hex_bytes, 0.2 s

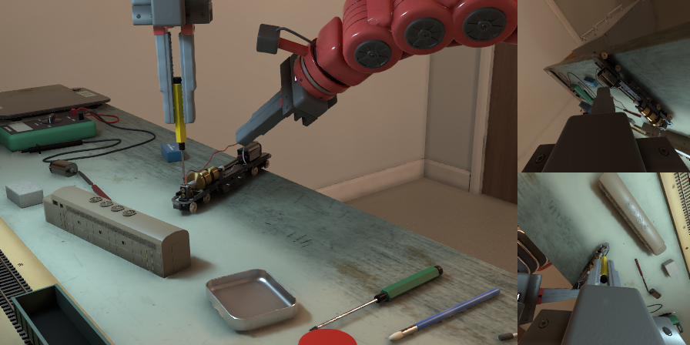R -93 169 715, 0 100 0, -100 0 2, 10. L -23 231 835, -62 62 48, 1 61 -79, 0. Camera 1140, -1 32 95, 100 3 0

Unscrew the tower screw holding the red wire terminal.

8047FD801800800800FE3800800800800800800FEC
